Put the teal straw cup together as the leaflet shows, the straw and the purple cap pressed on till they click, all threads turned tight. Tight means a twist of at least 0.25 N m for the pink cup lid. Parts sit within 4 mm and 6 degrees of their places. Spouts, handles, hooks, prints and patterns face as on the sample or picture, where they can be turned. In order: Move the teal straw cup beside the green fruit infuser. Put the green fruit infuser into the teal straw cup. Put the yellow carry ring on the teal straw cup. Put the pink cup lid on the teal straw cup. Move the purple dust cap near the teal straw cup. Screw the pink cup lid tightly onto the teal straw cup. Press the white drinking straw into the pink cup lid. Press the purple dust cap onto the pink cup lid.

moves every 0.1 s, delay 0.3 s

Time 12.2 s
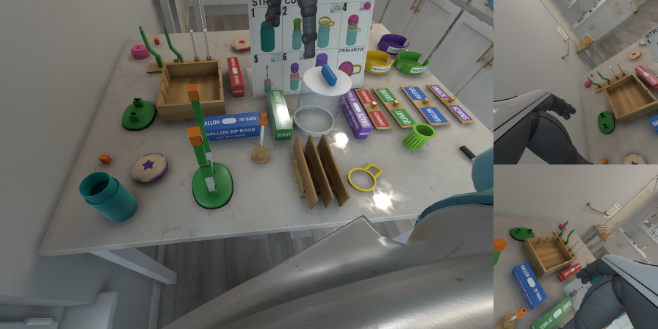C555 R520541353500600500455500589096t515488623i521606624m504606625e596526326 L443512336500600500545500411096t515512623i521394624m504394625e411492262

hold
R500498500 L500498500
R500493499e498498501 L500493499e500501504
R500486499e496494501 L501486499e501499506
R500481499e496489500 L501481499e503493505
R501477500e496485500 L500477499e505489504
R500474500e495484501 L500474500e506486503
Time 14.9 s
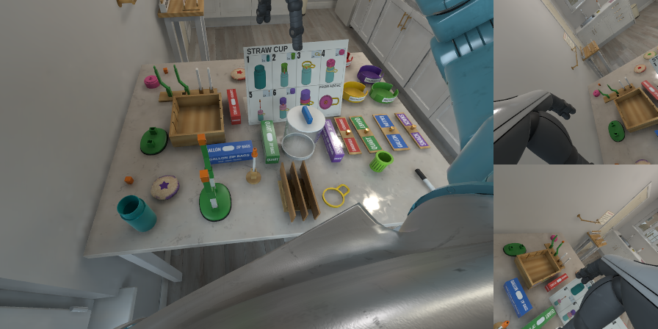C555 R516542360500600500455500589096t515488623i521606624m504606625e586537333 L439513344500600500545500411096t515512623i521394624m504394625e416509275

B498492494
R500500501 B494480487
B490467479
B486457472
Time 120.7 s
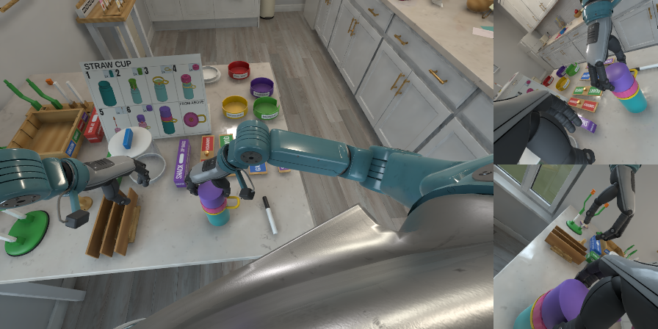C555 R478625322500600500401500513063t515506624i521584625m504583625e573587313 L435610315500600500453500412042t515482625i521425626m504425625e382525248

R500491500t500495500i500507500m500507500
R501482500t500489500i500511500m500512500
R501475501t500484498i500513500m500515500
R504470504t500489499i500510500
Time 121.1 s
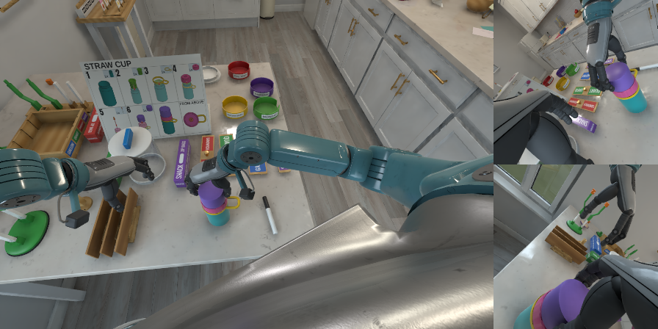C555 R478625322500600500401500513067t515504624i521586625m504586625e573587313 L435610315500600500453500412084t515503625i522403626m504404626e382525248

R507467508t500497500i500506500
R511467511t500502501
R514469513
R512477510
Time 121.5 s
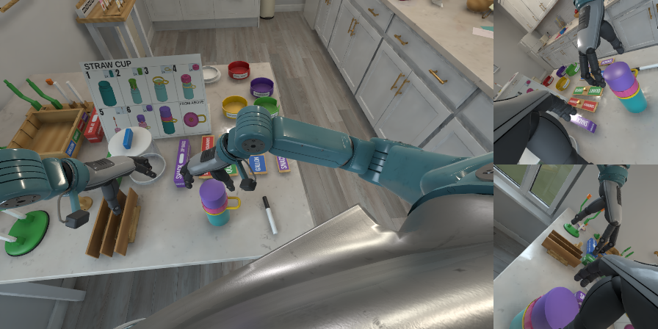C555 R478615322500600500401500513096t515489623i521601625m504600626e572584317 L435610315500600500453500412095t515508624i522398625m504398626e382525248

R507486507
R503493503
R501498501
hold
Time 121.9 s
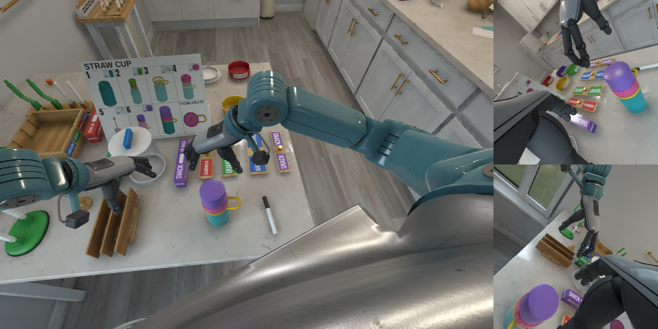C555 R483602327500600500401500513096t515491624i521603625m504602625e575578321 L435610315500600500453500412095t515508624i522398625m504398626e382525248

hold
R497506497t500505500i500496500m501495500
R494513493i500492500
R491520489t500505500i500496500
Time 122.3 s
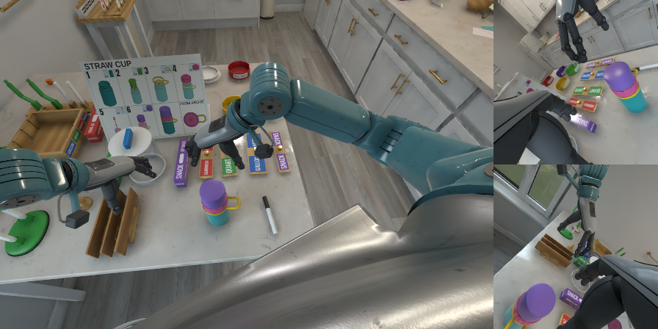C555 R484600328500600500401500513096t515491624i521603625m504602625e576577322 L435610315500600500453500412095t515508624i522398625m504398626e382525248

R489525486t500504500i500497500m500496500
R491528488t500504501m500498500
R494529492t500502500
R497528496t500503500
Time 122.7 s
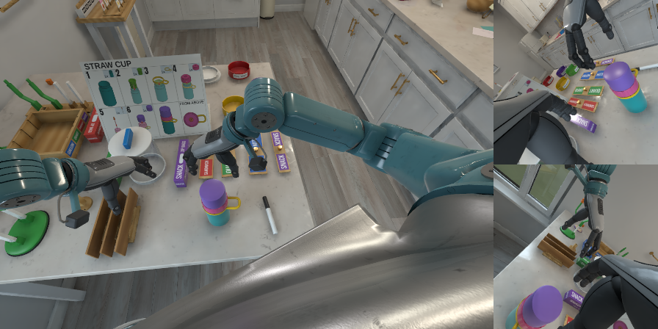C555 R481607324500600500401500513085t515496624i521596626m504597625e574580320 L435610315500600500453500412095t515508624i522398625m504398626e382525248

R499527499t500506500i500497500m500498500
R500523500t499500500i500501500m500499500
R500516500t500498500i500500499
R500508500
